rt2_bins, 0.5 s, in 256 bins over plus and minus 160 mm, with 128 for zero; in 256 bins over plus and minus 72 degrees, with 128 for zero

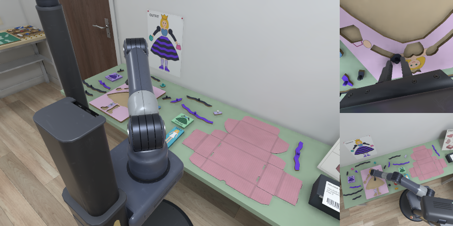R 541 465 34, 31 1 -95, -6 100 -1, 24. Base. Camera -304 -357 763, 64 46 -61, 60 -80 2

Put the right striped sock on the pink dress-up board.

0 141 71 157 123 126 164 198 128 128 128
